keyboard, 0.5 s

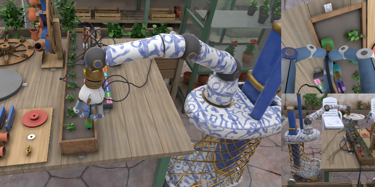R -137 663 659, -12 99 -5, -82 -7 56, 6, tips 0 -13 134, 8 6 132, -8 5 131. Base. Camera 805, 6 63 77, 100 -9 0

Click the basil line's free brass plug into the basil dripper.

> f18 z16 thumb 0 9 -12 index -10 -6 -17 middle 10 -6 -17
